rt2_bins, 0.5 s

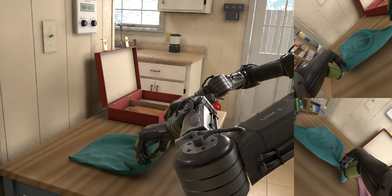R 453 -124 78, 20 3 -98, 97 13 20, 1, tips 16 43 122, 20 58 125, 5 59 124, -12 55 121, -27 57 109. L 453 122 75, 19 -2 -98, -97 14 -19, 0, tips 16 -46 121, 21 -60 125, 4 -56 124, -13 -54 122, -28 -56 109. Base. Camera 200 808 461, 35 -90 -27, -93 -38 4

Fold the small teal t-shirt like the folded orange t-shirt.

0 98 132 106 129 117 128 255 128 128 128 128 128 128 128 128 128 128 128 128 128 128 128 98 125 107 127 117 128 255 128 128 128 128 128 128 128 128 128 128 128 128 128 128 128 128 128 128
